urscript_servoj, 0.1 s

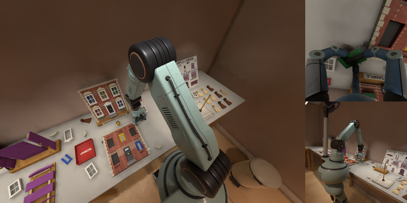R joints -10 38 114 -2 24 -61, 434 79 46, -1 0 -100, 29 96 0, 40, tips 0 -31 133, 23 13 132, -25 13 132. Torso joints 318. Base. Camera 35 173 745, 55 -31 -78, -49 -87 0
servoj([-0.1766, 0.6599, 1.9978, -0.0316, 0.4192, -1.0708])
rq_move(183)
set_thumb([0.000, -0.031, 0.133])
set_index([0.023, 0.013, 0.132])
set_middle([-0.025, 0.013, 0.132])
set_torso([0.318])
set_base([0.000, 0.000, 0.0000])

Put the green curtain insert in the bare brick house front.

servoj([-0.2634, 0.6341, 2.0704, -0.0260, 0.3758, -1.3466])
rq_move(209)
set_thumb([0.000, -0.028, 0.132])
set_index([0.020, 0.011, 0.131])
set_middle([-0.021, 0.010, 0.130])
